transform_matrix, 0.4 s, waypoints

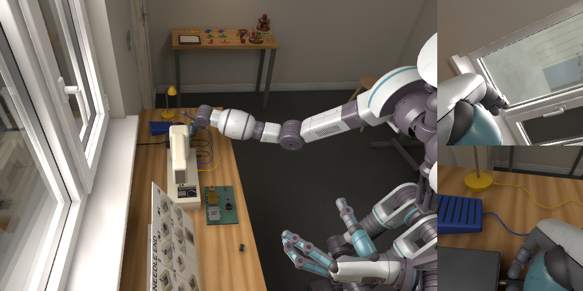R 808 -676 21, 41 16 -90, -23 -93 -27, 0, tips 21 42 133, 27 70 136, 9 56 79. L 573 308 592, 37 -93 6, -90 -33 28, 119, tips 21 14 152, 30 -130 154, 6 -130 154. Base. Camera 858 675 1136, -13 -75 -65, -99 12 5
right matrix: 0.881 -0.234 0.411 0.808 -0.323 -0.933 0.160 -0.676 0.346 -0.274 -0.897 0.021; gripper: 0.000; thumb: 0.021 0.042 0.133; index: 0.027 0.070 0.136; middle: 0.009 0.056 0.079
left matrix: 0.240 -0.899 0.366 0.573 0.161 -0.335 -0.928 0.308 0.957 0.281 0.065 0.592; gripper: 0.119; thumb: 0.021 0.014 0.152; index: 0.030 -0.130 0.154; middle: 0.006 -0.130 0.154
base: 0.000 0.000 0.000

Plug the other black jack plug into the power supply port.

right matrix: 0.879 -0.239 0.412 0.824 -0.326 -0.933 0.153 -0.677 0.348 -0.269 -0.898 0.020; thumb: 0.028 0.067 0.119; index: 0.033 0.046 0.119
left matrix: 0.243 -0.897 0.368 0.574 0.161 -0.337 -0.928 0.308 0.957 0.284 0.062 0.592; thumb: 0.021 0.013 0.152
